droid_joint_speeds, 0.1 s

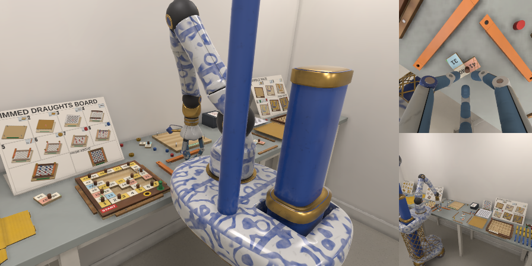R joints -24 30 -43 140 51 26 14, 344 -75 58, 0 0 -100, 23 -97 0, 25, tips 0 -20 147, 18 10 147, -17 10 147. Torso joints 552. Base. Camera -388 562 542, 68 -64 -36, -67 -74 3

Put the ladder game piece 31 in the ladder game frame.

[0.04, 0.06, 0.05, -0.06, 0.04, 0.01, -0.01, 0.83, 0.000, 0.000, 0.000, 0.000, 0.000, 0.000, 0.000, 0.000, 0.000, 0.000, 0.000, 0.000, 0.00]
